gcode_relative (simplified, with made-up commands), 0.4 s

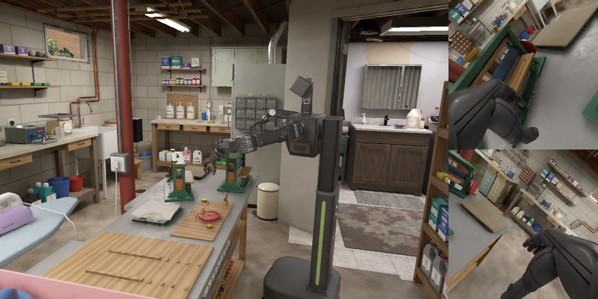R 543 -437 301, 14 13 -98, 93 32 17, 80, tips 13 -7 104, 17 86 105, 3 85 105, -11 86 102, -23 85 87. L 540 288 142, -1 -2 -100, -100 -2 1, 26, tips 13 -13 104, 13 -66 105, 5 -37 62, -8 -34 55, -18 -33 50. Base. Camera -395 1860 667, 46 -86 -20, -88 -47 2

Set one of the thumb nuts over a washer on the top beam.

T1 G91 G1 X0.0 Y0.3 Z0.1 A0.0 B0.0 C0.0 S80.6
T2 G91 G1 X-28.9 Y82.7 Z-40.1 A0.8 B-0.5 C8.1 S25.2
